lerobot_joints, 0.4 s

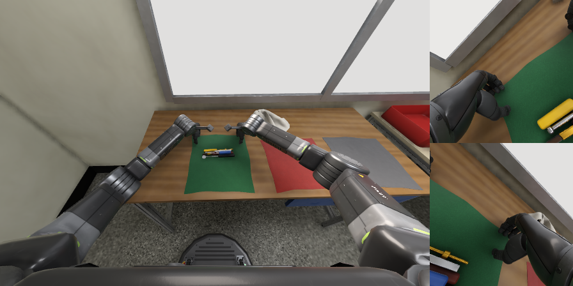R joints 59 26 -70 73 34 -58 50, 616 -138 858, 2 0 -100, 100 4 2, 40, tips 15 19 124, 21 74 125, 4 74 125, -13 75 122, -27 77 109. L joints 48 15 -48 71 20 -66 37, 615 98 858, 2 -1 -100, -100 7 -2, 40, tips 15 -20 124, 21 -74 125, 4 -74 125, -13 -75 122, -28 -77 110. Torso joints 356. Base. Head 0 49. Camera 75 0 1445, 65 0 -76, 0 -100 0
{"right_j1.pos": 58.9, "right_j2.pos": 26.0, "right_j3.pos": -70.4, "right_j4.pos": 72.8, "right_j5.pos": 33.7, "right_j6.pos": -58.3, "right_j7.pos": 50.0, "right_grip.pos": 42, "right_thumb_x.pos": 15.1, "right_thumb_y.pos": 18.8, "right_thumb_z.pos": 124.4, "right_index_x.pos": 21.0, "right_index_y.pos": 74.1, "right_index_z.pos": 124.9, "right_middle_x.pos": 3.9, "right_middle_y.pos": 74.2, "right_middle_z.pos": 125.1, "right_ring_x.pos": -12.7, "right_ring_y.pos": 74.5, "right_ring_z.pos": 121.6, "right_little_x.pos": -27.4, "right_little_y.pos": 76.7, "right_little_z.pos": 109.4, "left_j1.pos": 47.6, "left_j2.pos": 14.8, "left_j3.pos": -48.1, "left_j4.pos": 71.0, "left_j5.pos": 20.2, "left_j6.pos": -65.5, "left_j7.pos": 36.7, "left_grip.pos": 41, "left_thumb_x.pos": 15.0, "left_thumb_y.pos": -19.7, "left_thumb_z.pos": 124.3, "left_index_x.pos": 21.0, "left_index_y.pos": -74.5, "left_index_z.pos": 125.4, "left_middle_x.pos": 4.2, "left_middle_y.pos": -74.2, "left_middle_z.pos": 125.3, "left_ring_x.pos": -12.6, "left_ring_y.pos": -74.8, "left_ring_z.pos": 121.8, "left_little_x.pos": -27.8, "left_little_y.pos": -77.2, "left_little_z.pos": 109.5, "t1.pos": 355.6, "forward.pos": 0.0, "left.pos": 0.0, "turn_left.pos": 0.0, "pan.pos": -0.1, "tilt.pos": 48.6}

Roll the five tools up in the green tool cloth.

{"right_j1.pos": 58.6, "right_j2.pos": 25.9, "right_j3.pos": -70.4, "right_j4.pos": 72.5, "right_j5.pos": 33.5, "right_j6.pos": -57.9, "right_j7.pos": 50.0, "right_grip.pos": 42, "right_thumb_x.pos": 15.3, "right_thumb_y.pos": 19.2, "right_thumb_z.pos": 124.0, "right_index_x.pos": 21.0, "right_index_y.pos": 74.1, "right_index_z.pos": 124.9, "right_middle_x.pos": 3.9, "right_middle_y.pos": 74.2, "right_middle_z.pos": 125.1, "right_ring_x.pos": -12.7, "right_ring_y.pos": 74.5, "right_ring_z.pos": 121.6, "right_little_x.pos": -27.3, "right_little_y.pos": 76.9, "right_little_z.pos": 109.4, "left_j1.pos": 47.5, "left_j2.pos": 14.7, "left_j3.pos": -48.1, "left_j4.pos": 70.7, "left_j5.pos": 20.0, "left_j6.pos": -65.2, "left_j7.pos": 36.7, "left_grip.pos": 41, "left_thumb_x.pos": 14.4, "left_thumb_y.pos": -19.3, "left_thumb_z.pos": 124.3, "left_index_x.pos": 21.0, "left_index_y.pos": -74.6, "left_index_z.pos": 125.4, "left_middle_x.pos": 4.2, "left_middle_y.pos": -74.6, "left_middle_z.pos": 125.3, "left_ring_x.pos": -12.6, "left_ring_y.pos": -74.7, "left_ring_z.pos": 121.8, "left_little_x.pos": -27.7, "left_little_y.pos": -77.1, "left_little_z.pos": 109.5, "t1.pos": 355.6, "forward.pos": 0.0, "left.pos": 0.0, "turn_left.pos": 0.0, "pan.pos": -0.1, "tilt.pos": 48.6}
